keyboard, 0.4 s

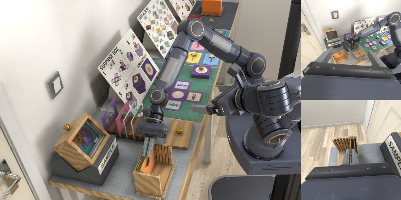R -94 934 875, -26 59 -76, -95 0 32, 5. L 119 605 773, -57 46 68, 75 -4 66, 110. Base. Camera 1072, -5 61 79, 100 9 0

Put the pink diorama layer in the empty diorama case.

R> a2 r28 w9 z15
